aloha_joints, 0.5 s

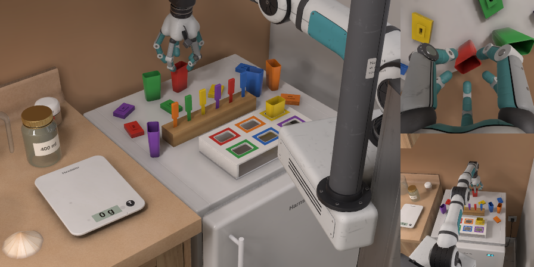R joints -19 76 32 0 65 -13, 797 255 96, 11 4 -99, 84 53 11, 61, tips 0 -39 146, 37 -12 147, 22 31 146, -23 31 147, -36 -12 147. Torso joints 769. Base. Camera -811 638 1001, 79 -22 -57, -27 -96 -1
[-0.332, 1.320, 0.567, 0.001, 1.135, -0.224, 0.39, 0.000, -0.039, 0.146, 0.037, -0.012, 0.147, 0.022, 0.031, 0.146, -0.023, 0.031, 0.147, -0.036, -0.012, 0.147, 0.769, 0.000, 0.000, 0.000]

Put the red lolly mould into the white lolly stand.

[-0.333, 1.362, 0.553, 0.001, 1.106, -0.222, 0.39, 0.000, -0.039, 0.146, 0.037, -0.012, 0.147, 0.022, 0.031, 0.146, -0.022, 0.031, 0.147, -0.036, -0.012, 0.147, 0.769, 0.000, 0.000, 0.000]
